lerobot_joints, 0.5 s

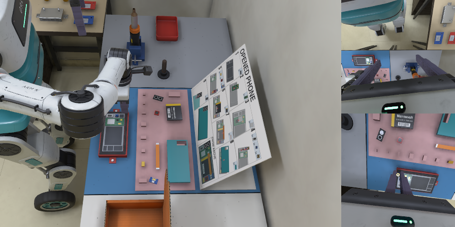R joints 102 34 -119 112 -89 65 84, 401 -139 59, 1 0 -100, -14 -99 0, 13. L joints 109 31 -77 124 -64 99 -83, 291 90 285, 0 0 -100, 0 100 0, 128. Torso joints 370. Base. Camera 398 -757 981, 15 52 -84, 98 -17 7
{"right_j1.pos": 102.1, "right_j2.pos": 34.0, "right_j3.pos": -119.2, "right_j4.pos": 112.4, "right_j5.pos": -89.2, "right_j6.pos": 65.3, "right_j7.pos": 83.6, "right_grip.pos": 10, "left_j1.pos": 109.1, "left_j2.pos": 31.3, "left_j3.pos": -77.3, "left_j4.pos": 124.1, "left_j5.pos": -63.5, "left_j6.pos": 98.6, "left_j7.pos": -83.2, "left_grip.pos": 100, "t1.pos": 370.2, "forward.pos": 0.0, "left.pos": 0.0, "turn_left.pos": 0.0}

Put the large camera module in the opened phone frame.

{"right_j1.pos": 101.1, "right_j2.pos": 36.2, "right_j3.pos": -120.9, "right_j4.pos": 114.9, "right_j5.pos": -91.9, "right_j6.pos": 64.4, "right_j7.pos": 84.8, "right_grip.pos": 7, "left_j1.pos": 109.1, "left_j2.pos": 31.3, "left_j3.pos": -77.3, "left_j4.pos": 124.1, "left_j5.pos": -63.5, "left_j6.pos": 98.7, "left_j7.pos": -83.2, "left_grip.pos": 100, "t1.pos": 370.2, "forward.pos": -0.2, "left.pos": 0.0, "turn_left.pos": 0.0}
